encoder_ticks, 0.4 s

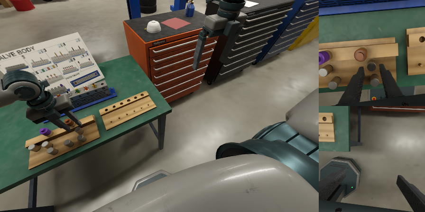R joints -16 127 20 121 -58 73 -142, 454 -396 287, 0 0 -100, 0 -100 0, 128. L joints 90 50 -97 121 -94 84 -99, 514 241 77, 0 0 -100, 17 -98 0, 38. Torso joints 686. Base. Camera 123 -29 582, 55 -23 -80, -39 -92 0
1864,3494,2278,3420,1383,2878,429,128,3070,2617,943,3421,979,3001,920,38,686,0,0,2048

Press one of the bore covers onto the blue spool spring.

1863,3495,2278,3419,1383,2878,429,128,3041,2616,932,3416,947,2982,921,38,686,0,0,2048
